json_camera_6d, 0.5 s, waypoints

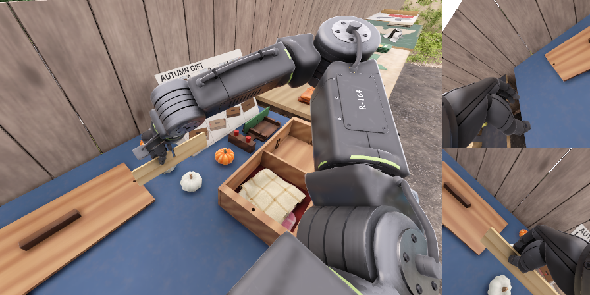R -150 30 446, -1 73 68, -75 -45 48, 0, tips 13 35 103, 17 47 105, 3 47 104, -11 45 102, -23 45 92. L -499 353 54, 0 73 68, 89 30 -33, 44, tips 13 -11 105, 17 -67 105, 3 -68 105, -11 -68 102, -24 -70 92. Base. Head -40 43. Camera 487, 0 -73 -68
{"right": {"position": [-0.150, 0.030, 0.446], "rotation": [-0.658, 0.509, -0.556, -0.753, -0.450, 0.479], "gripper": 0.000, "thumb": [0.013, 0.035, 0.103], "index": [0.017, 0.047, 0.105], "middle": [0.003, 0.047, 0.104], "ring": [-0.011, 0.045, 0.102], "little": [-0.023, 0.045, 0.092]}, "left": {"position": [-0.499, 0.353, 0.054], "rotation": [0.447, -0.608, 0.656, 0.894, 0.305, -0.327], "gripper": 0.044, "thumb": [0.013, -0.011, 0.105], "index": [0.017, -0.067, 0.105], "middle": [0.003, -0.068, 0.105], "ring": [-0.011, -0.068, 0.102], "little": [-0.024, -0.070, 0.092]}, "base": [0.000, 0.000, 0.000], "head": [-0.701, 0.749]}

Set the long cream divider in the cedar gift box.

{"right": {"position": [0.016, -0.043, 0.514], "rotation": [-0.617, 0.531, -0.581, -0.786, -0.458, 0.416], "gripper": 0.000, "thumb": [0.013, 0.051, 0.096], "index": [0.017, 0.035, 0.100], "middle": [0.004, 0.044, 0.103], "ring": [-0.010, 0.043, 0.101], "little": [-0.023, 0.046, 0.092]}, "left": {"position": [-0.498, 0.353, 0.054], "rotation": [0.447, -0.608, 0.656, 0.894, 0.305, -0.327], "gripper": 0.045, "thumb": [0.013, -0.011, 0.105], "index": [0.017, -0.067, 0.105], "middle": [0.003, -0.068, 0.105], "ring": [-0.011, -0.068, 0.102], "little": [-0.024, -0.070, 0.092]}, "base": [0.000, 0.000, 0.000], "head": [-0.700, 0.749]}
